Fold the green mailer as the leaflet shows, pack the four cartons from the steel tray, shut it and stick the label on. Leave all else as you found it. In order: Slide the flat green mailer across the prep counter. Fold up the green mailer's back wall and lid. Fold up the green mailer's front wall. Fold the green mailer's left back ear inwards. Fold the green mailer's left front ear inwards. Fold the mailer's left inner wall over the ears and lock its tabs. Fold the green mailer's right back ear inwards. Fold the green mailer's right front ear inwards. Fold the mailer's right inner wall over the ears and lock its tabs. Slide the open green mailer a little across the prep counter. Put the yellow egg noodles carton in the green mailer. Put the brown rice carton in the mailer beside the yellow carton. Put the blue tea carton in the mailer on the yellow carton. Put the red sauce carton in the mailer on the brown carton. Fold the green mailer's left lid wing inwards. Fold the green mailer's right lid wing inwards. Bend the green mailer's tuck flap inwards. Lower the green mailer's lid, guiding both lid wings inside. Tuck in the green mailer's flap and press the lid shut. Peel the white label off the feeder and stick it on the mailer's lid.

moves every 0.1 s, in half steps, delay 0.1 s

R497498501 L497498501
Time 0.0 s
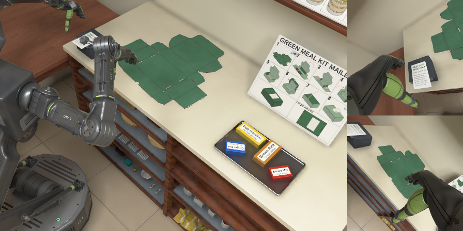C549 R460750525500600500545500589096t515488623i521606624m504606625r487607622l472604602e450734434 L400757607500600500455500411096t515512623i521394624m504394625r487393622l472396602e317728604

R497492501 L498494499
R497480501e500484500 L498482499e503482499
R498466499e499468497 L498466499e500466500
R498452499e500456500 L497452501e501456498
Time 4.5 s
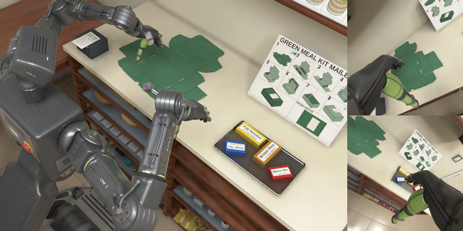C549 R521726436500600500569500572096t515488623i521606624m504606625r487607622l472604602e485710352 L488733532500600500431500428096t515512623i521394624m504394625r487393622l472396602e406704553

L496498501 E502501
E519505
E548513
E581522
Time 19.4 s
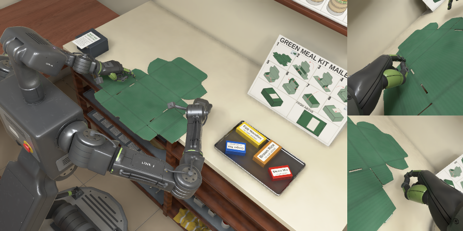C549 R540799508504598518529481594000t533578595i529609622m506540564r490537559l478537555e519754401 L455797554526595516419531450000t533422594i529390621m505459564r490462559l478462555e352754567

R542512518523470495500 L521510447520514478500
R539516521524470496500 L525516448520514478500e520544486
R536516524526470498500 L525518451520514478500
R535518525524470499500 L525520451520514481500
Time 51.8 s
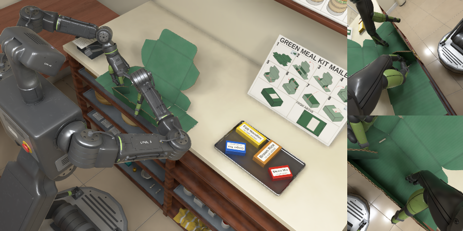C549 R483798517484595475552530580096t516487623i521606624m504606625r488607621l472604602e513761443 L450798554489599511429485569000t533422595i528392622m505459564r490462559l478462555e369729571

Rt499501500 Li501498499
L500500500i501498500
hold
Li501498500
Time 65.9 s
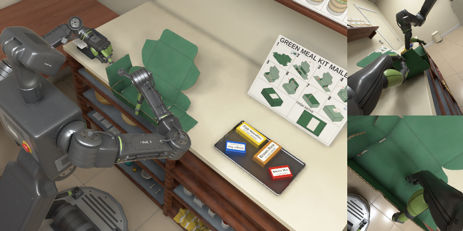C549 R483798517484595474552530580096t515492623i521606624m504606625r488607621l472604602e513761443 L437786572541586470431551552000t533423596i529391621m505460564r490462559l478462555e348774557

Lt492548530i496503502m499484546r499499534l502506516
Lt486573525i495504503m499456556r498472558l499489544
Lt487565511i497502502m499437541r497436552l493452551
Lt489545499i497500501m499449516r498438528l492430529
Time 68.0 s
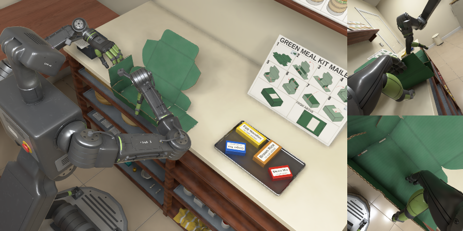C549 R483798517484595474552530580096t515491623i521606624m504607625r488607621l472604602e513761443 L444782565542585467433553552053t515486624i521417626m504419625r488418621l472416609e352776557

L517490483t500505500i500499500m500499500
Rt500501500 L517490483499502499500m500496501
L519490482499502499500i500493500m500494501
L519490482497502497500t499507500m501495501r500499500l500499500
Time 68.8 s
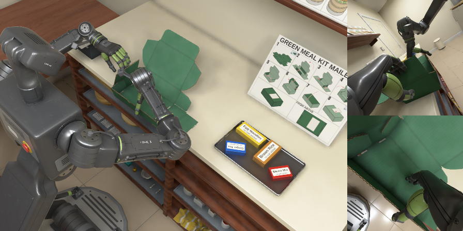C549 R483798517484595474552530580096t516491623i521606624m504606625r488607621l472604602e513761443 L455781555546581463437559551060t515490624i521417625m505414625r488415622l472413609e358780555

Rt499501500 L535530470506502506500t500501500i500497500
L520520484514500517500i501498500
L509508495511500514500m499500500
L501504499506500506500i500500501m499501500
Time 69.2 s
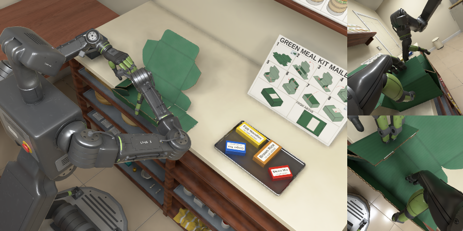C549 R483798517484595474552530580096t516491623i521606624m504607625r488607621l472604602e513762443 L460786550542584465435554553067t515493624i521413625m505409625r488413622l472411609e362781555

Li500501500m499503500
L503502500m500504500
Lm500504500
Li500502500m500504500
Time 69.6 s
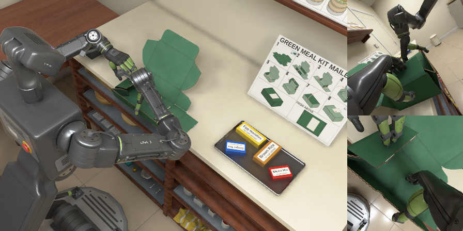C549 R483798517484595474552530580096t516491623i521606624m504607625r488607621l472604602e513762443 L460786550540586467434552555066t515493624i521413625m504410625r488413622l472411609e362780556

Lm500505500
hold
Li499501500m500505501
hold
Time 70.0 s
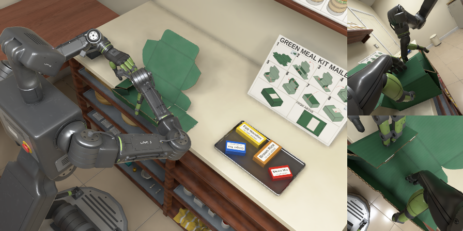C549 R483798517484595474552530580096t516491623i521606624m504607625r488607621l472604602e513762443 L460786550540586467434552555065t515493624i521414625m504412625r488413622l472411609e362780556

hold
Rm500510499 Lm500504500
Li501499500
Lm500504500
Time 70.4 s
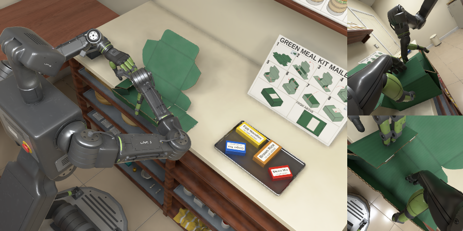C549 R483798517484595474552530580096t516491623i521606624m504607625r488607621l472604602e513762443 L460786550540586467434552555064t515493624i520414625m504413626r488413622l472411609e362780556

Lm500504500
hold
Lm500504499
Rm501509500
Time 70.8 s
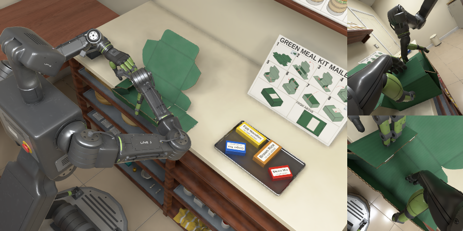C549 R483798517484595474552530580096t516491623i521606624m504607625r488607621l472604602e513762443 L460786550540586467434552555064t515493624i521413625m504413626r488413622l472411609e362780556

hold
hold
hold
hold
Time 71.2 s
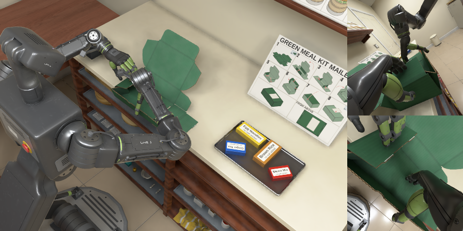C549 R483798517484595474552530580096t516491623i521606624m504606626r488607621l472604602e513762443 L460786550540586467434552555064t515493624i521413625m504415625r488413622l472411609e362780556

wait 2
Rm500510499 Lm500502501
hold
Lm500501501
hold
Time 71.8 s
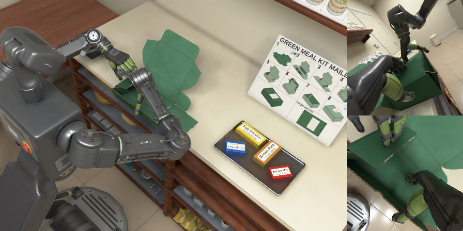C549 R483798517484595474552530580096t516491623i521606624m504606626r488607621l472604602e513762443 L460786550540586467434552555064t515493624i521413625m504414626r488413622l472411609e362780556

Rm500510498
hold
Lm500501500
hold
hold
Rm501509499 Lm501500500
hold
hold
hold
Lm499500500
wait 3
Rm500509500
hold
hold
Lm500500501
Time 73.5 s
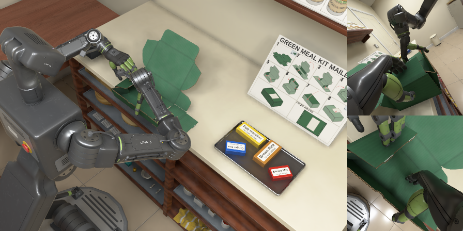C549 R483798517484595474552530580096t516491623i521606624m504607625r488607621l472604602e513762443 L460787550540586467434552555064t515493624i521413625m504414625r488413622l472411609e362780556

hold
hold
hold
hold
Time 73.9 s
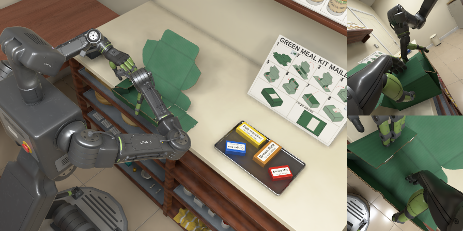C549 R483798517484595474552530580096t516491623i521606624m504606625r488607621l472604602e513762443 L460787550540586467434552555064t515493624i521413625m504414626r488413622l472411609e362780556

hold
R499502496
R497482497
R503446506496498504500t500499501 L500502500501498501500
R507416510500496500500t500497500m500497499e508452523 L497500497501494504500t500503500i500497500m500498500r500497500l500498499
R506414506507492496500t500497500m500492500 L493496493505486511500m500497500
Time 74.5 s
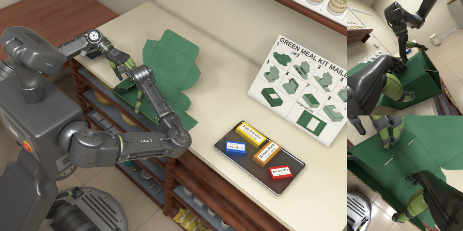C549 R483791518483594472550533580096t515491623i521606624m504615625r488607621l472604602e514756446 L461787551540586468433551554065t515493624i521413625m504413626r488413622l472411609e361780556

R504426504516486493500t500498500 L490496490510476516500r500498500
R503436503521484491500m500496501 L490494487512472519500m500499500
R506440503523484489500 L490496487512470519500
R512438513524484488500m500499500 L492496488509470519500m500502500
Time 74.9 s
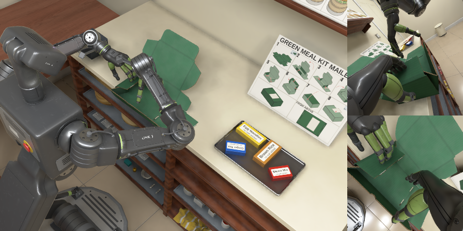C549 R485777519490598481545522587096t515488623i521606624m504607625r488607621l472604602e516751445 L459786550535591478421541546071t515495624i521411625m504408625r488410622l473412610e357777557

R522434523526488487500 L493496490507470519500t500504500i499497500m500498499r500496500l499493498
R532428536527492488500 L495496489507470519500
R540426545531494489500 L493496487505468517500t500503500m500498500r500497500
R544426549533494488500 L495496486504468516500l500497499
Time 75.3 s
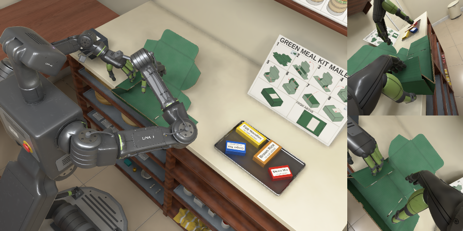C549 R489763525500600499537501593096t515488623i521606624m504606625r488607621l472604602e518746444 L457785548526596491408527528076t515498624i521407625m504408625r488407622l472408608e354773559

R545426551533494488500 L495496486504468516500
R545432553531496489500 L495496486502468514500
R548444556527498491500e497488511 L496496487501468513500t500503500i500498501m500497500r500497500l500497499
R551466565517502492500e492484524 L496498487501468510500i500498501
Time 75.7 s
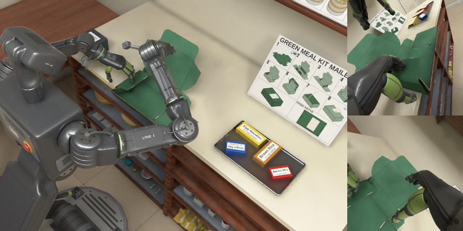C549 R501746539509597525532474591096t515488623i521606624m504606625r488607621l472604602e518742445 L455784545516599498401516503078t515499624i521406625m504407625r488407622l472406607e357772561

R556486574510508496500 L496500484501468507500
R557506578503510500500 L498500483501468504500
R559514579499510501500 L498500483500466503500t500501500i500499500m500499500r500499500l500498499
R551518568496510501500 L498502483501466499500
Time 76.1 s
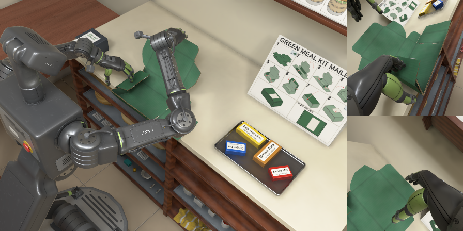C549 R514744556512595529536469588096t515488623i521606624m504606625r488607621l472604602e513739455 L455784543512599502403513479084t515502624i521403626m504405625r487404622l472404607e362774560

R540522551494508503500 L498504483502468496500m500499500r500499500
R526530530491504503500 L500504483503470494500i499500499
R511538512490502504500 L502504484504474493500
R488540484491500503500 L502502490502484496500
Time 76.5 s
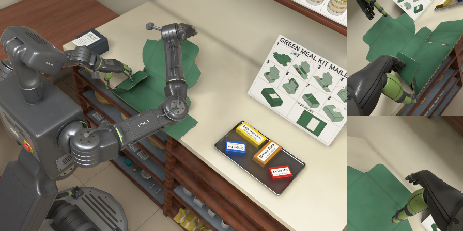C549 R521750566511597522540475588096t515488623i521606624m504606625r488607621l472604602e509738462 L455785540516598507412517457086t515503624i521402625m504404625r487403622l473404606e367778557

R464534459494500503500 L500502494500494500500i500501500
R448504439e524516461
R435480429m501495501e524502461 Li501502501
R433468426m501493502e519492468
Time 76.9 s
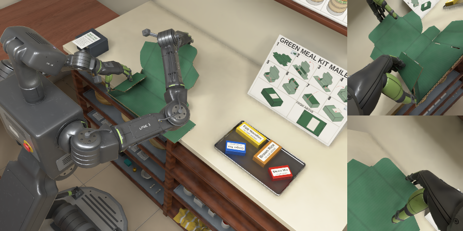C549 R515754559510598520541478589096t515488623i521606624m503612624r487607621l472604602e512742457 L455785539517598509414519452086t515503624i520402625m504404625r487403622l473404606e368779556

R438466432m500499501
R451472442
R459480451m500501500 Li501502500
R464484459
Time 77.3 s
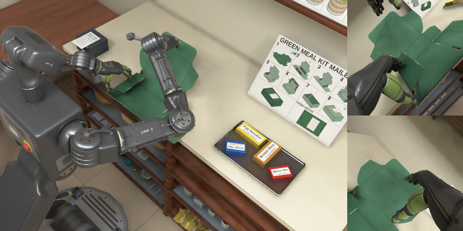C549 R501747544510598520541478589096t515488623i521606624m504606626r487607621l472604602e516741450 L455785539517598509414519452085t515503624i520402625m504404625r487403622l473404606e367779556

R468488464
R481492477 Li502502501
R492496491497500500500
hold
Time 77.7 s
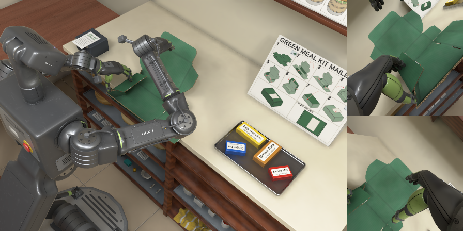C549 R496745538509598519541479589096t515488623i521606624m504606626r487607621l472604602e516740449 L455785539517598509414519452086t515503624i521403625m504404625r487403622l473404606e367779556

Li501503500
Lt500499501
R503496500 Lt500496500i500505500m500503500r500503500l500501501
R517488515501500501500 L501498499497502506500t501485501i499507501m500504500
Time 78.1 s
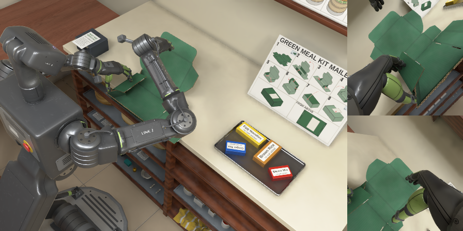C549 R496745538509598518541480589096t515488623i521606624m504606626r487607621l472604602e516740449 L455785539517598509414519452086t515504624i522403625m504404625r487403622l473404606e367779556

R533480532 L503496500496504510500t501472500i499513502m500507500
R543478539 L504494502495506513500t502465497i499520501m500510500
R541478538500498500500 L503494503495506513500t499516499i500495500m500494500r500495500l500496498
R533484532 L501496499496500507500t499532499i501487499m500487500r500492500l499494497
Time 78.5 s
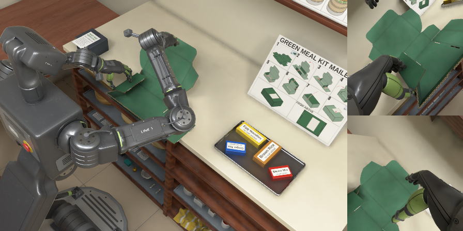C549 R503742545508598518541480589096t515488623i521606624m504606626r487607621l472604602e515737453 L456784540511599505412512454045t516474624i520416627m504413625r487406622l473405607e371777558

R525492526500500500500 L497500494497496503500t499532499i501481498m500487500
R521498522 L496500490500494500500t500512498i501487497l500498499
R521498522499500501500 L497500491500492500500t500501500i501491498
R521498522 L496500493501492501500
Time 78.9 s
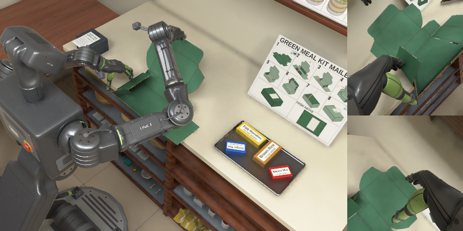C549 R509741551508598517541481589096t515488623i521606624m504606626r487607621l472604602e513735456 L455784539509600504413510451096t515508624i521394624m504399625r487398622l472399604e373777557

R521496522 L496500493501492499500i500501500
R522498520500502500500 L496500493501494499500i500503501
R521500522497502500500e490486518 L497502491501494499500t500501500i500503501m500499500r500499500l500499500
R519504520497500500500e490488515 L497504494504496493500i501501501
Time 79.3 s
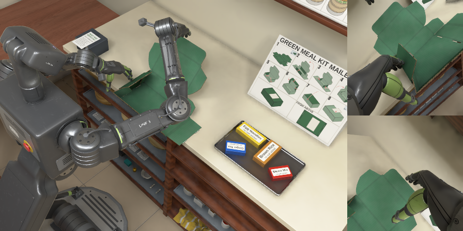C549 R514741556507599516541483590096t515488623i521606624m504606626r487607621l472604602e510733460 L455784538510599506417511446096t515508624i521395624m504399625r487398622l472400604e374778556

R517506517499500501500e490492515 L497506494507498490500i501501501e482506501
R511506509 L496504496504500493500i501502501
R504500502500500500500
L500500497i500503501
